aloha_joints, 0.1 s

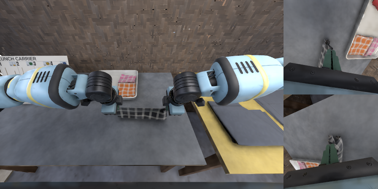R joints 135 35 -113 121 77 -70 -1, 478 -132 920, 32 1 -95, -95 0 -32, 1. L joints 118 37 -93 121 70 -85 -5, 481 125 921, 33 0 -94, 94 1 33, 2. Torso joints 400. Base. Head 0 46. Camera 197 0 1306, 70 0 -72, 0 -100 0
[2.060, 0.645, -1.628, 2.106, 1.220, -1.485, -0.083, 0.02, 2.360, 0.610, -1.970, 2.119, 1.336, -1.227, -0.019, 0.01, 0.400, 0.000, 0.000, 0.000, 0.001, 0.799]

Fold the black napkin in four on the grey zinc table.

[2.051, 0.652, -1.637, 2.140, 1.191, -1.488, -0.053, 0.00, 2.355, 0.614, -1.977, 2.160, 1.293, -1.231, 0.028, 0.00, 0.400, 0.000, 0.000, 0.000, 0.001, 0.799]
